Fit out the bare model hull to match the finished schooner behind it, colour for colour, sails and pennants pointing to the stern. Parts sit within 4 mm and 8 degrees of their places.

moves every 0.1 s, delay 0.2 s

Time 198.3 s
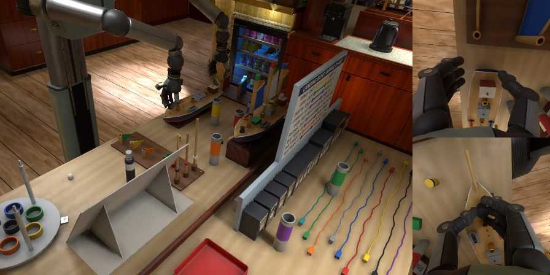C535 R470693594491600503431492572012t500486644i523508645m500516647r477510644e418587559 L532686683502600504579501439063t500541645i523460646m500460647r477461646e473578713

hold
R499503499500500501500
R500507499501500501500
R499509500
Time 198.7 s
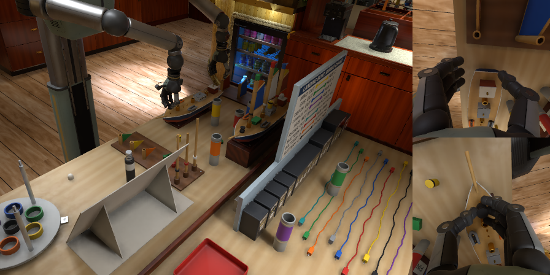C535 R469693594491600503431492572012t500486644i523508645m500516647r477510644e417587558 L532686683502600504579501439063t500541645i523460646m500460647r477461646e473578712

R498508499
R498506499
R498505499
R498504500
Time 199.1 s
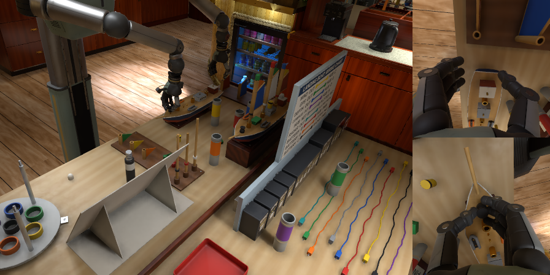C535 R470697594490599504431490572012t500486644i523508645m500516647r477510644e418590560 L532686683502600504579501439063t500541645i523460646m500460647r477461646e473578712

R498504500
R498504500
R498504499
R498502499
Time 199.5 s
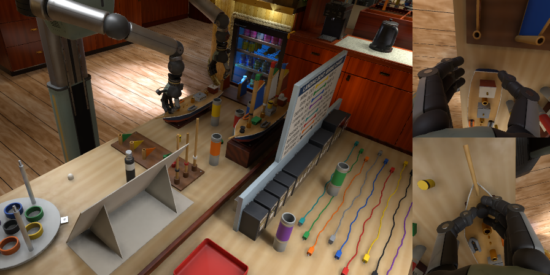C535 R470699594490599504431490572012t500486644i523508645m500516647r477510644e417592561 L532686683502600504579501439063t500541645i523460646m500460647r477461646e473578713

hold
hold
hold
Rt500503499m500492497
Rt500501500m500497499
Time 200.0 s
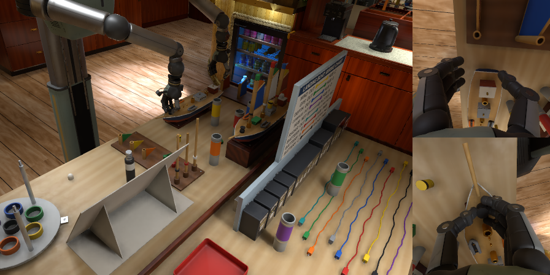C535 R470700594491599504431491572012t500486644i523508645m500516647r477510644e417593562 L532686683502600504579501439063t500541645i523460646m500460647r477461646e473578713

Rt500499500m500501500
Ri500501500r500501500
Rt500499500i500502500m500501500r500502500
Rt500499500m500501500
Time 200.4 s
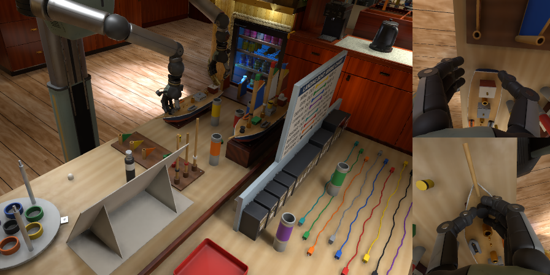C535 R470700594491599504431491572015t500485644i523508645m500517647r477510644e417593562 L532686683502600504579501439063t500541645i523460646m500460647r477461646e473578712

Rt500497500i500504500m500503500r500504500
Rt500493500i500510501m500506500r500508501
Rt500489500i500514501m500509499r500513501
Rt500489500i500514501m500509499r500513501
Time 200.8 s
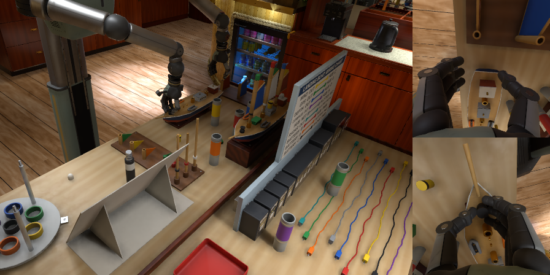C535 R470700594491599504431491572017t500484644i523510645m500518647r477512644e417593562 L532686683502600504579501439063t500541645i523460646m500460647r477461646e473578712

Ri500510501m500505499r500510501
Rt500495500i500506501m500503500r500506501
hold
hold
